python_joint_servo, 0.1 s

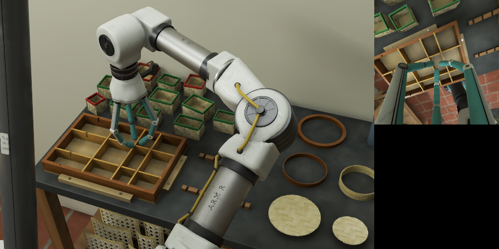R joints 145 24 -101 88 -61 95 29, 573 -6 79, 1 0 -100, -84 -54 0, 15, tips 0 -14 199, 12 7 199, -12 7 200. Torso joints 106. Base. Camera -245 -419 920, 71 24 -66, 29 -96 -4
arm.servo_j([2.528, 0.428, -1.754, 1.535, -1.057, 1.661, 0.509])
arm.gripper.move(0.015)
arm.move_thumb(0.000, -0.014, 0.199)
arm.move_index(0.012, 0.007, 0.199)
arm.move_middle(-0.012, 0.007, 0.200)
torso.move(0.106)
base.move(0.000, 0.000, 0.000)

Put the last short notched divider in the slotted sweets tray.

arm.servo_j([2.595, 0.542, -1.857, 1.598, -1.024, 1.637, 0.942])
arm.gripper.move(0.016)
arm.move_middle(-0.013, 0.008, 0.200)
torso.move(0.108)
